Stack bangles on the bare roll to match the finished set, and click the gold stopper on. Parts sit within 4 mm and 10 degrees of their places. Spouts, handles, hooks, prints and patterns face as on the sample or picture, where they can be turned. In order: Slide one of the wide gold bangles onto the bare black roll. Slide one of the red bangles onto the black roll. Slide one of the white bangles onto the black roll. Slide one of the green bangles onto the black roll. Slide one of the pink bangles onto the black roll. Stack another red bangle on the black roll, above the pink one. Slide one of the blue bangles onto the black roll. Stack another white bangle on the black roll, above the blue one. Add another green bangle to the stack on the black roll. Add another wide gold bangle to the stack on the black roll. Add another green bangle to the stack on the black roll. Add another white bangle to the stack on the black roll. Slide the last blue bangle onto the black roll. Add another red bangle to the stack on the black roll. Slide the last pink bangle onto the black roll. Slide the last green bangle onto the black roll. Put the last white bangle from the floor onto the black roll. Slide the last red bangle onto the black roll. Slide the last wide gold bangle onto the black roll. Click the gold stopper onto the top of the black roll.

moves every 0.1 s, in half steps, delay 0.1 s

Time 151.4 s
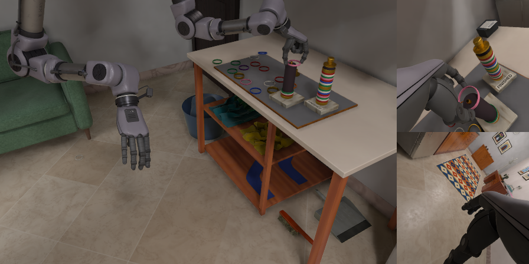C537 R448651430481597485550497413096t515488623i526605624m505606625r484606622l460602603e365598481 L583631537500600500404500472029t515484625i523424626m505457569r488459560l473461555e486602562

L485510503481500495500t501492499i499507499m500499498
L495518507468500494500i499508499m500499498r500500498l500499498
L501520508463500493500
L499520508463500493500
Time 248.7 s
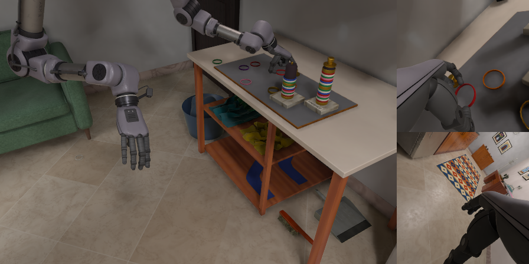C537 R448651430481597485550497413096t515488623i526605624m505606625r484606622l460602603e365598481 L583662579501600500404501472028t515483608i524424609m505456567r488459560l473461555e482600596

L499396459
L499406439
L497418422
L497426412
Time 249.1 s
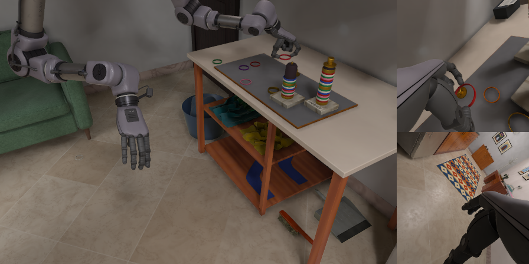C537 R448651430481597485550497413096t515488623i526605624m505606625r484606622l460602603e365598481 L583641569501600500404501472028t515483608i524424609m505456567r488459560l473461555e483599597

L496436408
L495454400
L496478396
L495494402
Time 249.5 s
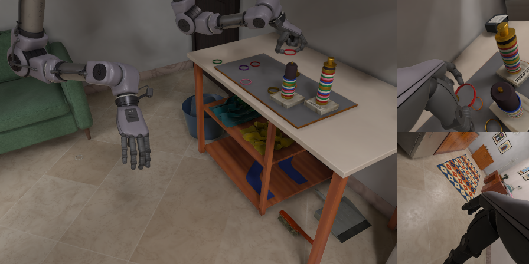C537 R448651430481597485550497413096t515488623i526605624m505606625r484606622l460602603e365598481 L582630549501600500404501472028t515483608i524424609m505456567r488459560l473461555e485603578

L496506420
L499518459
L500524488
L500518502
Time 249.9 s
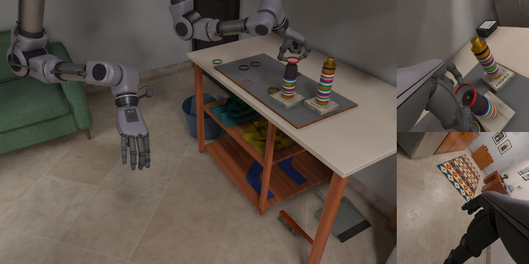C537 R448651429481597485550497413096t515488623i526605624m505606625r484606622l460602603e365598481 L581632535500600501404500472028t515483608i524424609m505456567r488459560l473461555e484602560

hold
hold
hold
L500504502494500499500
